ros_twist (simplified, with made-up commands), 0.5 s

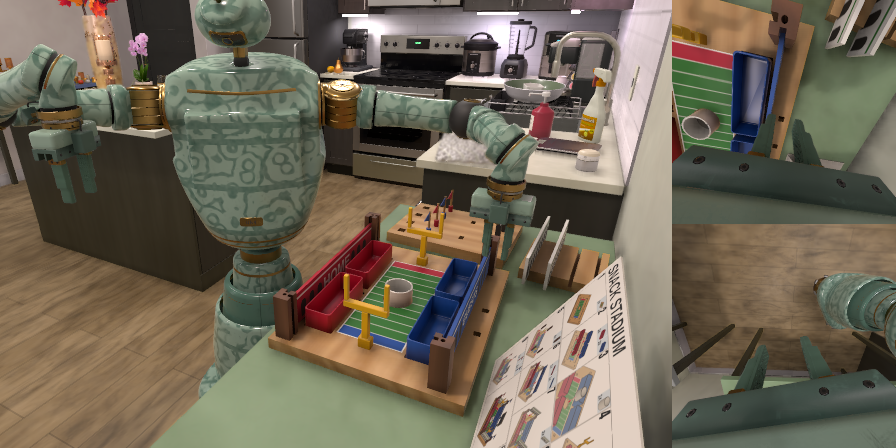R 432 -271 272, 0 0 -100, -96 26 0, 46. L 467 522 135, 1 -1 -100, 52 85 0, 25. Base. Camera 1262 154 566, -91 6 -41, 6 100 0

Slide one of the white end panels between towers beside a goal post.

right_twist: {linear: {x: 0.000, y: 0.000, z: 0.000}, angular: {x: 0.00, y: 0.00, z: 0.00}}
right_gripper: {position: 0.046}
left_twist: {linear: {x: -0.186, y: 0.194, z: 0.007}, angular: {x: 0.00, y: -0.01, z: -0.06}}
left_gripper: {position: 0.025}
cmd_vel: {linear: {x: 0.000, y: 0.000}, angular: {z: 0.000}}
